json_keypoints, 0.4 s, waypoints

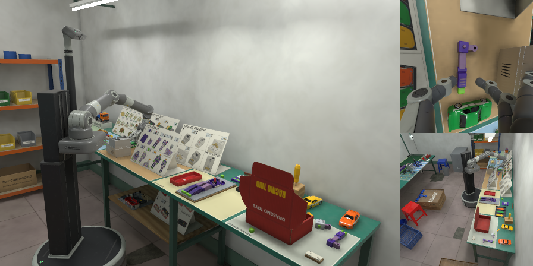R 294 584 859, -13 -33 -93, -74 -59 32, 41, tips 0 -33 176, 30 123 159, 0 31 178, -30 123 158. Base. Camera 864 -1784 1558, -4 97 -24, 100 4 3
{"arm": {"points": [310.1, 624.2, 970.5, 316.6, 602.2, 848.9, 271.4, 566.1, 868.3], "thumb": [0.0, -33.2, 175.9], "index": [30.3, 122.7, 158.8], "middle": [0.0, 31.1, 178.2], "ring": [-30.3, 123.2, 158.4]}, "base": [0.0, 0.0, 0.000]}

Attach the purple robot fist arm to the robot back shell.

{"arm": {"points": [311.0, 624.7, 943.6, 317.4, 602.8, 821.9, 272.1, 566.6, 841.3], "thumb": [0.0, -33.3, 175.8], "index": [30.3, 124.6, 157.2], "middle": [0.0, 31.2, 178.1], "ring": [-30.3, 124.7, 157.1]}}
